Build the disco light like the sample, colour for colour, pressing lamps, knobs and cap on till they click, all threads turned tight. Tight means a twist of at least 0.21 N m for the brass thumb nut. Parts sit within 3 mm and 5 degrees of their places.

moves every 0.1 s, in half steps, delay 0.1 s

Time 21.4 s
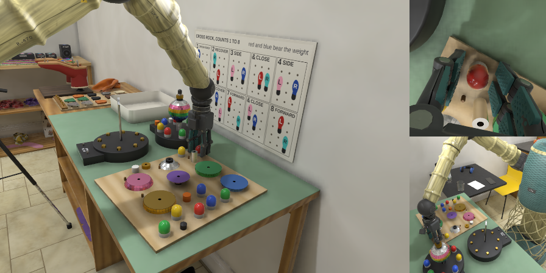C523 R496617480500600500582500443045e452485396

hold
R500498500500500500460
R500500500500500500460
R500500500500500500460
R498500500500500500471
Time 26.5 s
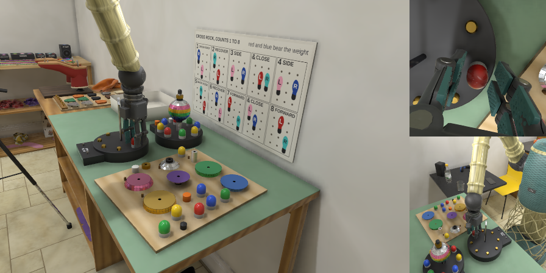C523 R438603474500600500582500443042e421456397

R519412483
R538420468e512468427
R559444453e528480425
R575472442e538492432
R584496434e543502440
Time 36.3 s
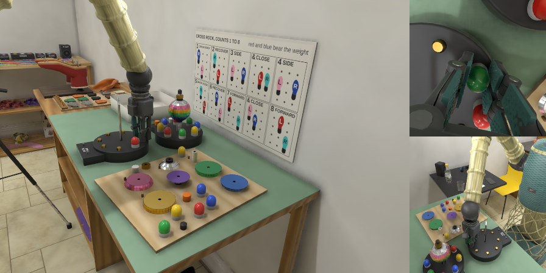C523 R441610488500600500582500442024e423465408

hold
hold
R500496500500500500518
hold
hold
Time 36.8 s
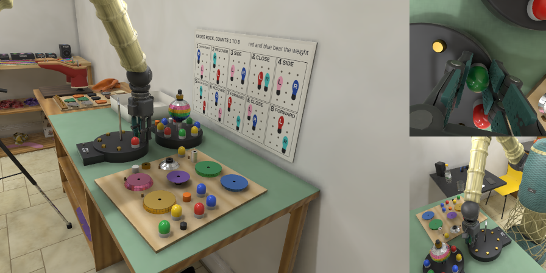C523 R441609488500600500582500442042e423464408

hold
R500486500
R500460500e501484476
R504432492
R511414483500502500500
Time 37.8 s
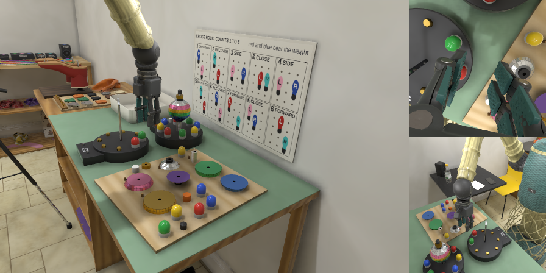C523 R453588474500600500579500439042e425453387

R564514421500506500500e539498444
R566520417498504500503e537502448
R566522419498504500500e533504450
R564518421500506498500e533504450
R564518419500506498500
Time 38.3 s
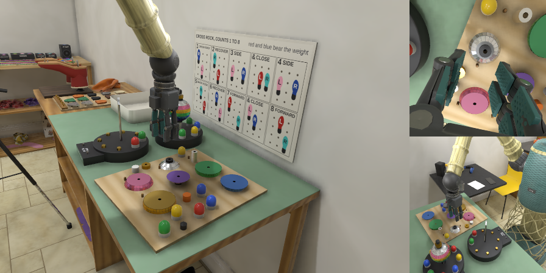C523 R470593452500600500576500435045e435453371

R564518417498506500500
R566520419498506500500
R566518421
R564518421500504498500
R562524419500506498500e531518448
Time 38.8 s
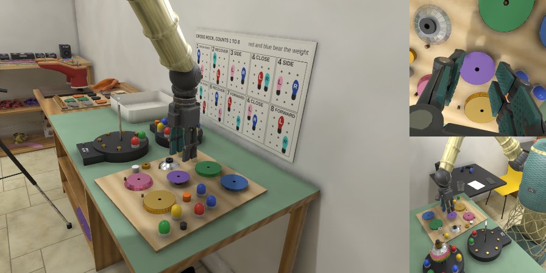C523 R489599428500600501573500432045e443456357

R560532423498506500500
R551532437498504500500
R534526458
R517516477500502498500
R506504492
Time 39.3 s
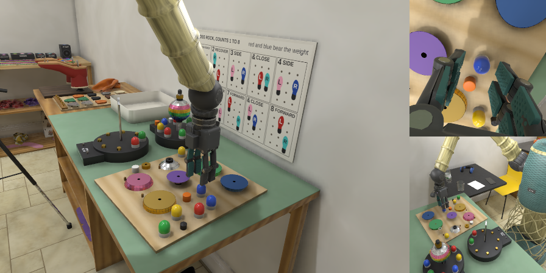C523 R499605415500600500571501429045e450461349

hold
hold
hold
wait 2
R498498502
hold
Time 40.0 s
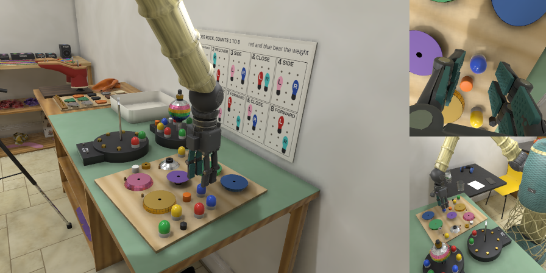C523 R499605415500600500571500429045e450460349

hold
hold
R500522500
R500544500
R500552500
R500542500
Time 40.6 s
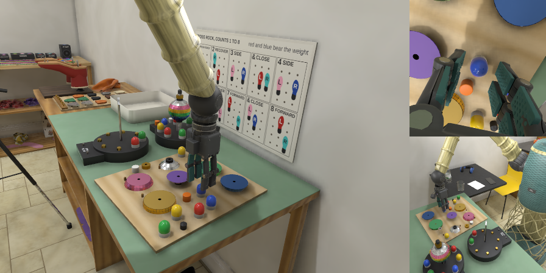C523 R499611415500600500571500429045e452464352

R500526500
R500514500
hold
R498502500
R498500500500500500460
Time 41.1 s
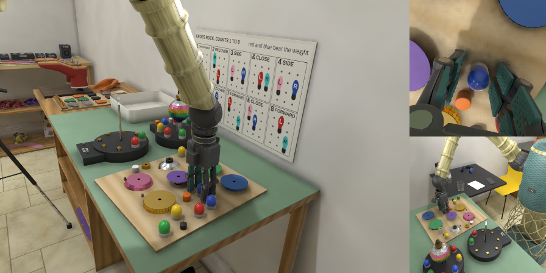C523 R500617415500600500571500429045e454466354

R498498500498500500460
R500498500500500500460
R500500502500500500475
R498496502
R492476508e492488492
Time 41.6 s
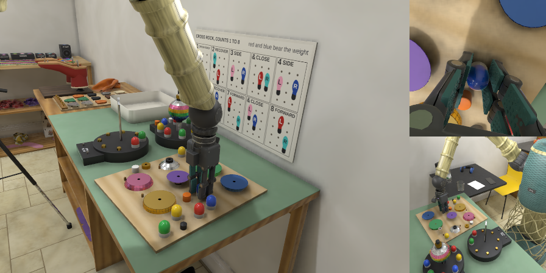C523 R499617415500600500571500429025e454466355

R483454517
R468438536
R451440554
R440452569
R432466577
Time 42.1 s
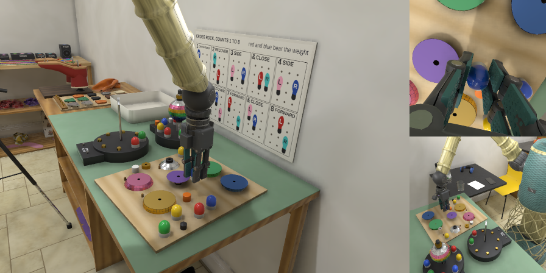C523 R492604424501600500571500429025e445457358

R430474580e465484548
R428476582
R428478582
R428478582
R430478582
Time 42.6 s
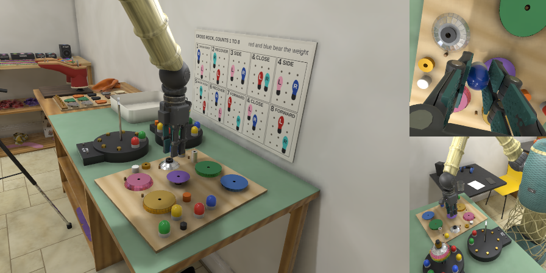C523 R473597446501600499571499429025e434453373

R430478580e465494548
R428480580
R428480582
R428478582
R428478582
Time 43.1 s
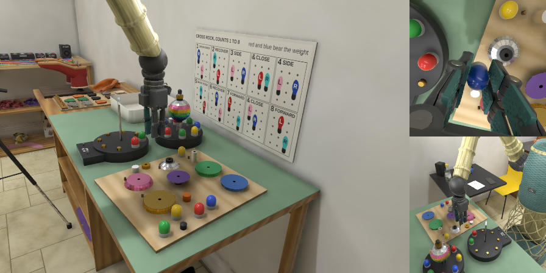C523 R454592468501600499571499429025e423451388

R430478580e464504544
R428478580e466506544
R428478580e462506546
R428482582e459508550
R430496578e461516554
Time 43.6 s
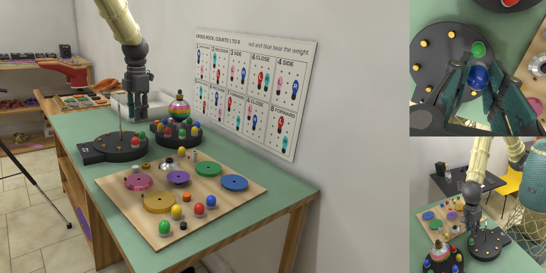C523 R433586492501600499571499429025e412453401

R436516575e465524558
R449546559502500502500e477534561
R462566544e487540557
R479564523e498534542
R491548510e501524526
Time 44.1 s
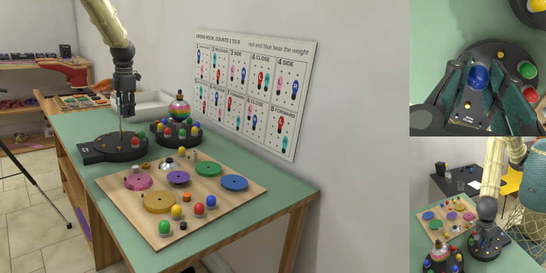C523 R421597507500600499571500429025e406462417

R498524502e503512510
hold
hold
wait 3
R502500498
hold
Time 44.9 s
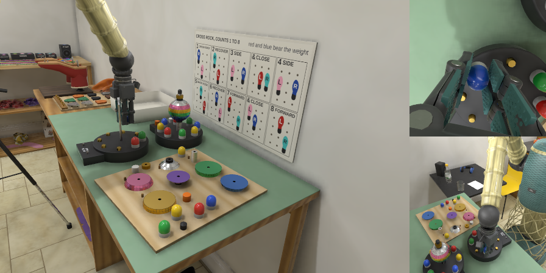C523 R421600507500600500571500429025e406463418

hold
hold
R492512494
R489524485
R489526485
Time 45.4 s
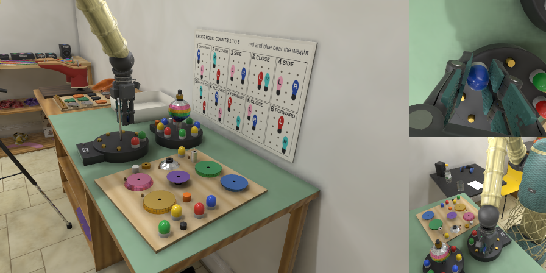C523 R420603505500600500571500429025e406464418

R491520487
R494518494
R498516498
R498516500
R500516500
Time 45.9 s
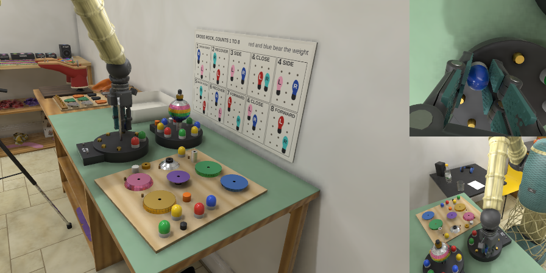C523 R418608504500600500571500429025e406465420

R500516500
R500518500
R500522500
R500528500
hold
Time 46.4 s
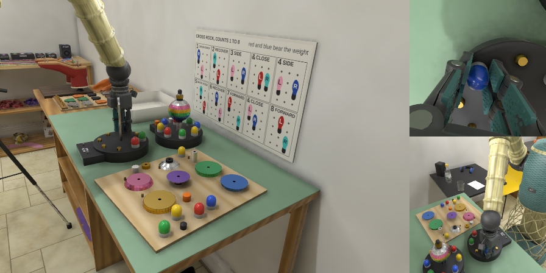C523 R418609504500600501570500429025e406466421

hold
hold
R500510500
R500498500
R500496500
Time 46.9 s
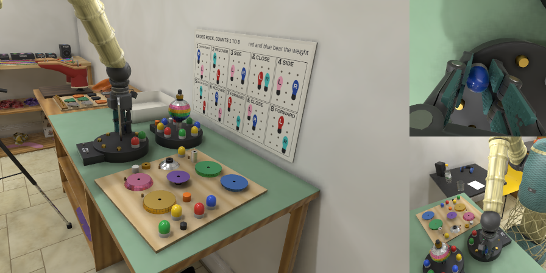C523 R418610504500600500571500429024e406466421

hold
hold
R500496500500500500518
hold
hold
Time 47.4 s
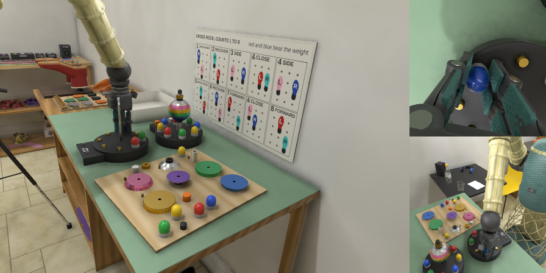C523 R418609504500600500571500429040e405466421

hold
R500486500
R500458500
R500424498
R502400496e497454452
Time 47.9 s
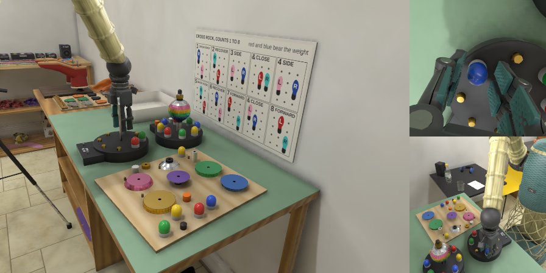C523 R419598504500600500571500429042e404461417

R515396489e503454444
R535408476e513458441
R554434461e525468441
R571462448e537480444
R583490440e547492448
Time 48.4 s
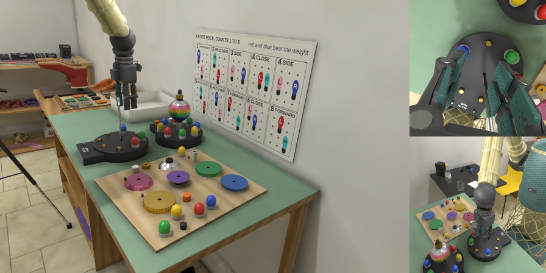C523 R431580494500600500571500429042e409451401

R589510437e552500455
R594520435e554504459
R592522433e552508459
R592522433e552510459
R590522435e550512459
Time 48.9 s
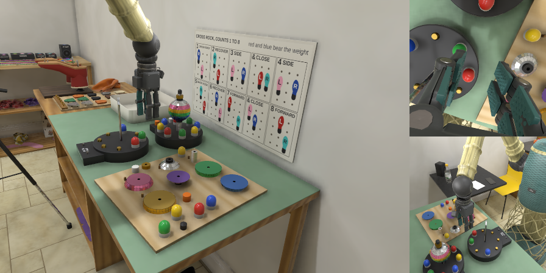C523 R456585476499600500571501429042e423452389

R588522432e548510458
R586524428e546510454
R580524420498500498503e545510450
R569524413
R559522407
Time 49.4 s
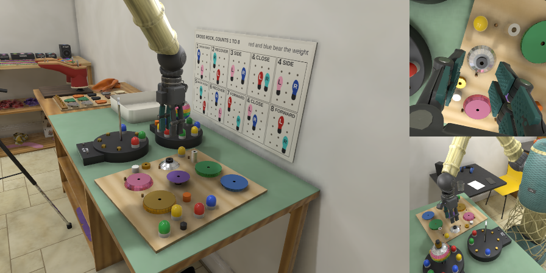C523 R477592455500600500571500429045e436455375

R551520403
R543522398
R540524394
R536522394e522500427
R534520394
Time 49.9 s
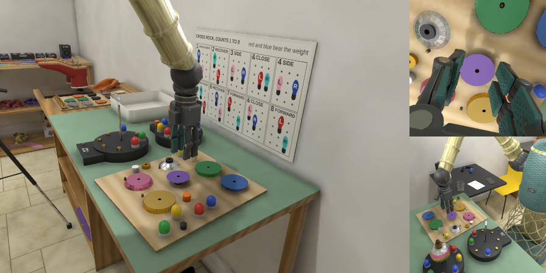C523 R488598427500600500571500429045e443455357

R534522394
R536522394
R534522394
R534522394e516508427
R529518407
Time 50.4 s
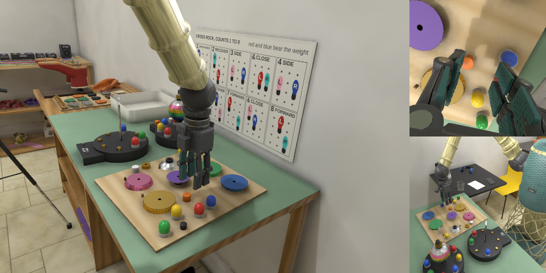C523 R497604398500600500571501429045e447457337

R524514433
R512508463
R503502488
hold
hold
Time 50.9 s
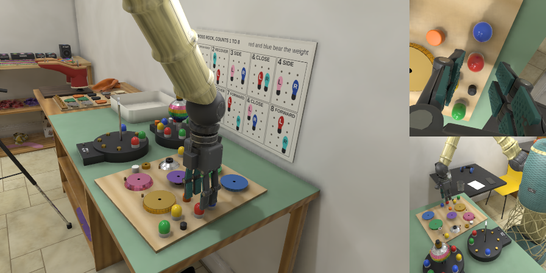C523 R499605391500600500571500429045e448458330

hold
hold
hold
R498498502
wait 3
R498522504
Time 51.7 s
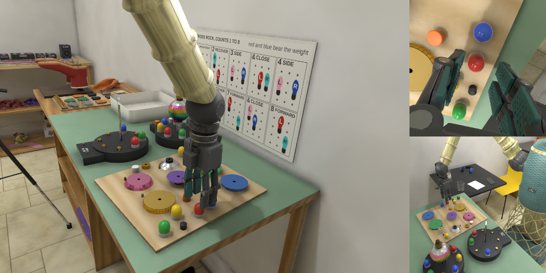C523 R499605391500600500571500429045e448457331

R496544508
R498550508
R500540504
R498526500
R498516498
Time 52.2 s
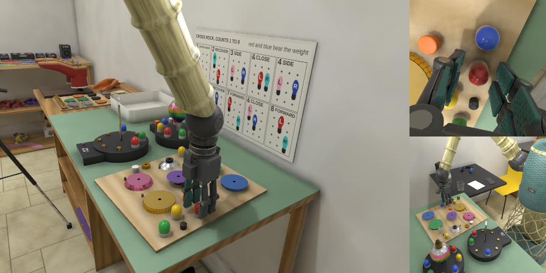C523 R499615393500600500571500429045e453462337

hold
hold
R498498500500500500460
R498498500500500500460
R500498502500500500460
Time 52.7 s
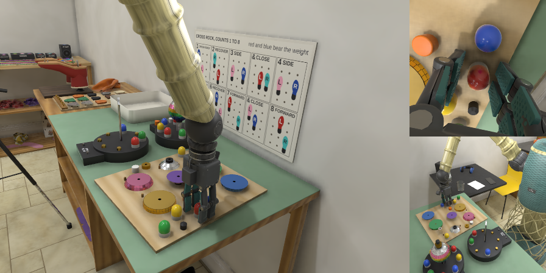C523 R498617392500600500571500429041e453462337

R500500502500500500468
hold
hold
R498494500
R496472502
R490446507e473474475
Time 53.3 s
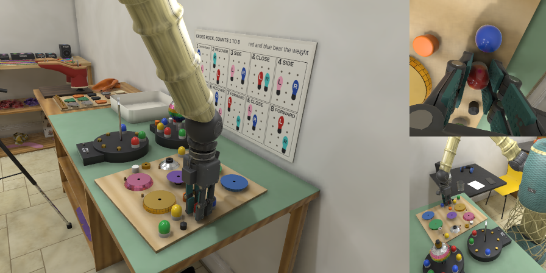C523 R498614393500600500571500429024e452461337

R473426521e461462478
R456422534
R437434551
R423454562
R416472566
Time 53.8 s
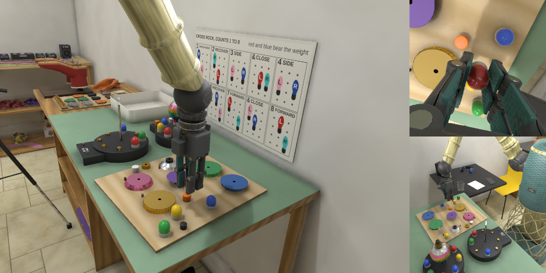C523 R488598401500600500571499429024e439450338

R412480568e462474544
R410484569e464478544
R410484569e461478550
R408484571e459478552
R408484573
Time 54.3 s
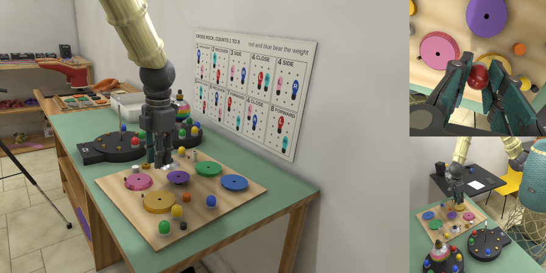C523 R462593421501600499571499429024e427443353

R408486571
R410486571
R410484571
R410484571e460490542
R410484571
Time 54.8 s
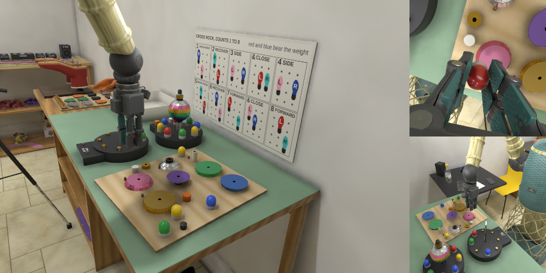C523 R440589438501600499570499429024e414438368

R412484572502500502500
R416484578
R420484584
R429486588
R437490593e473514557
